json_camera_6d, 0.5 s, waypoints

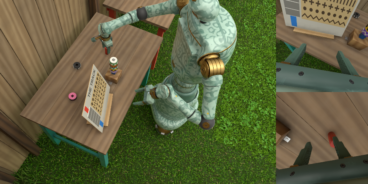R -231 -312 1682, -8 47 88, -57 -75 34, 56. L -11 33 1448, -83 18 53, 12 -87 49, 80. Base. Camera 2171, 9 -47 -88
{"right": {"position": [-0.231, -0.312, 1.682], "rotation": [-0.818, 0.474, -0.326, -0.570, -0.747, 0.343], "gripper": 0.056}, "left": {"position": [-0.011, 0.033, 1.448], "rotation": [-0.543, -0.468, -0.697, 0.121, -0.865, 0.487], "gripper": 0.080}, "base": [0.000, 0.000, 0.000]}

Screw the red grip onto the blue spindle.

{"right": {"position": [-0.223, -0.348, 1.687], "rotation": [-0.819, 0.470, -0.329, -0.568, -0.748, 0.345], "gripper": 0.056}, "left": {"position": [-0.011, 0.033, 1.449], "rotation": [-0.543, -0.468, -0.697, 0.121, -0.865, 0.487], "gripper": 0.080}, "base": [0.000, 0.000, -0.001]}
